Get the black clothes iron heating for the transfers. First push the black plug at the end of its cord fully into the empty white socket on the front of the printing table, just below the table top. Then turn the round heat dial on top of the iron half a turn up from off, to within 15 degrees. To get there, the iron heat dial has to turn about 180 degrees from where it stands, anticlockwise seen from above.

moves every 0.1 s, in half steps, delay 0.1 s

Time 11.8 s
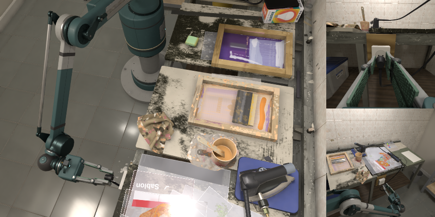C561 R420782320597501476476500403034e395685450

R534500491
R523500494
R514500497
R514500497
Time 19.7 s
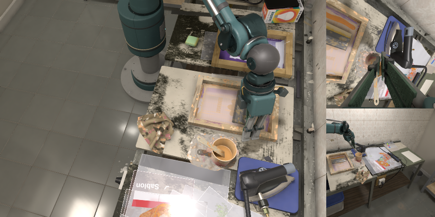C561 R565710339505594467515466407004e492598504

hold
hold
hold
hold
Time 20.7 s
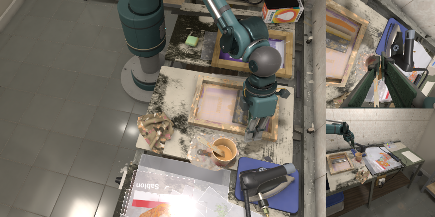C561 R568712338506594467515467407004e494601501

R549534470
R552536470497502500500
R545536468497504500500
R536538468
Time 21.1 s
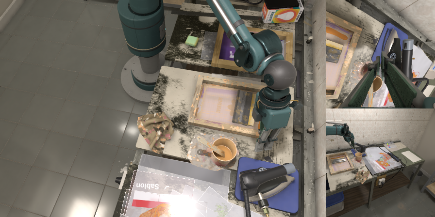C561 R578720331504594467514466407004e502610492

R525538471
R514534474
R507532476
R501522479
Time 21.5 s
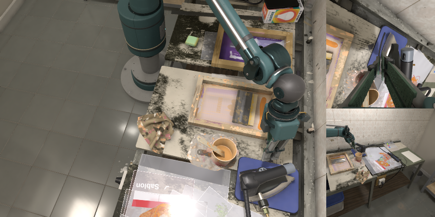C561 R583728325504594466513466407004e506618486

R500512480
R497508480
R496504484
hold
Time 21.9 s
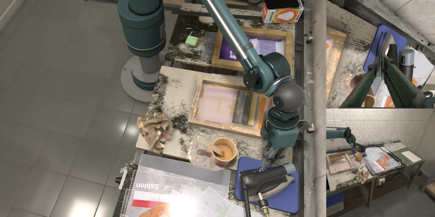C561 R583731321504594466513466407003e506621483

hold
R499502496
hold
R496502496
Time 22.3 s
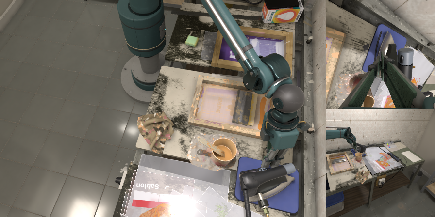C561 R583731320504594466513466407003e506621483

R490502496
R483502495
R477500495
R476500493
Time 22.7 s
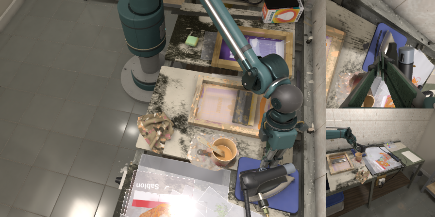C561 R581731320504594466513466407003e505620484

R474500495
R474500495
R474498495
R476498493
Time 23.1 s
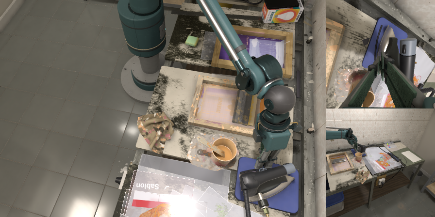C561 R576731319505594466513466407002e503618484

R473498493
R473500493
R473500493
R476500493
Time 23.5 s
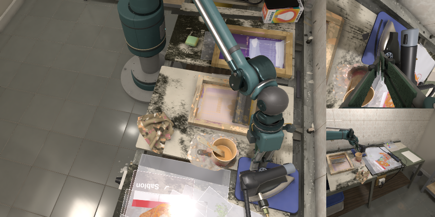C561 R571731319505594466513466407002e500617484

R484500496
hold
hold
R497494511
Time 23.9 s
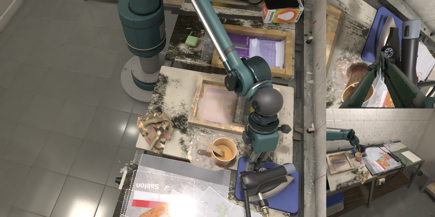C561 R569731318505594466513466407002e499617484

R495486526
R496466533
R496448530
R495432534
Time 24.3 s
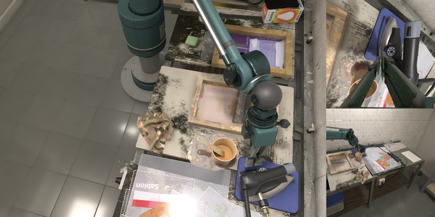C561 R568726323505594466513465407004e497610490

R493428535500500500521
R493426538
R492428540501500499540
R493430544501500499540
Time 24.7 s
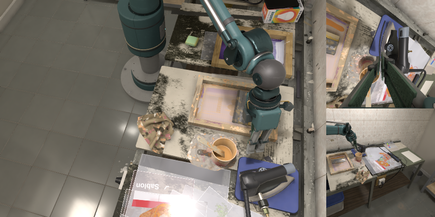C561 R566710332505594466513465407008e493601500

R492430545500500500540
R493432547500500500540
R492438543500502500533
R495450537
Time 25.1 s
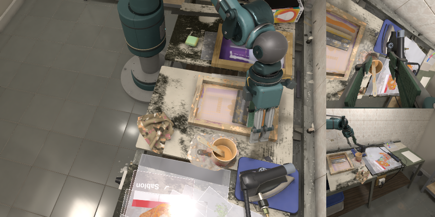C561 R565694342505594466513465407080e489593511

R496464527
R499482513
R500494503
hold
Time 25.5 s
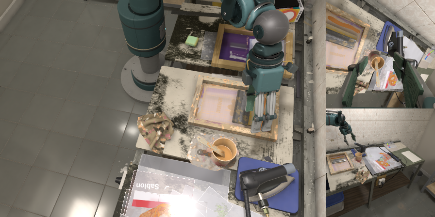C561 R564688347505594465512465407090e488590515

hold
hold
hold
hold
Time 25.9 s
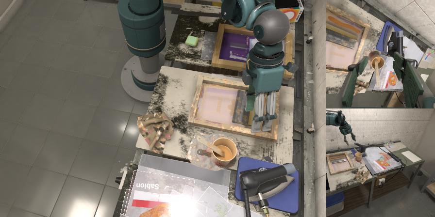C561 R564688347505594466512465407090e488590515

hold
hold
hold
hold
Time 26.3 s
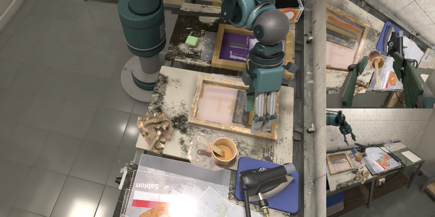C561 R564688347505594466512465407090e488590515

done
